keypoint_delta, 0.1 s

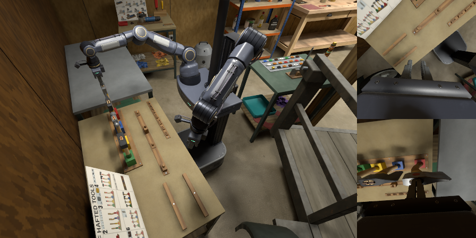R -496 667 910, -1 100 -1, -45 0 89, 2. L 55 661 444, -16 99 6, 32 0 95, 23. Base. Camera 1746, 0 74 67, 100 1 0

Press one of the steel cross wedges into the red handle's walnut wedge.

R499501500498500505503500497 L498500500500500500500500500 B500500500
